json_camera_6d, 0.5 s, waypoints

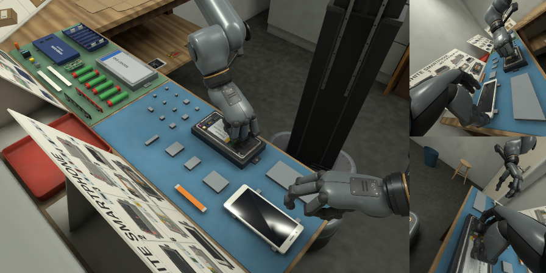R 80 -7 775, 1 66 75, 57 61 -55, 6, tips 17 30 108, 25 62 109, 6 44 74, -13 41 67. L 197 129 588, -33 58 75, 91 39 10, 60, tips 17 -8 124, 27 -84 125, 6 -85 124, -13 -41 67. Camera 604, -1 -67 -74
{"right": {"position": [0.080, -0.007, 0.775], "rotation": [0.822, -0.433, 0.370, 0.570, 0.612, -0.549], "gripper": 0.006, "thumb": [0.017, 0.030, 0.108], "index": [0.025, 0.062, 0.109], "middle": [0.006, 0.044, 0.074], "ring": [-0.013, 0.041, 0.067]}, "left": {"position": [0.197, 0.129, 0.588], "rotation": [0.239, -0.717, 0.655, 0.915, 0.392, 0.097], "gripper": 0.060, "thumb": [0.017, -0.008, 0.124], "index": [0.027, -0.084, 0.125], "middle": [0.006, -0.085, 0.124], "ring": [-0.013, -0.041, 0.067]}}

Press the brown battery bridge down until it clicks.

{"right": {"position": [0.080, -0.007, 0.775], "rotation": [0.821, -0.434, 0.371, 0.570, 0.611, -0.549], "gripper": 0.000, "thumb": [0.017, 0.035, 0.108], "index": [0.024, 0.057, 0.109], "middle": [0.006, 0.044, 0.075], "ring": [-0.013, 0.041, 0.067]}, "left": {"position": [0.197, 0.129, 0.588], "rotation": [0.238, -0.717, 0.655, 0.915, 0.392, 0.096], "gripper": 0.060, "thumb": [0.017, -0.008, 0.124], "index": [0.027, -0.085, 0.125], "middle": [0.006, -0.086, 0.124], "ring": [-0.013, -0.041, 0.067]}}
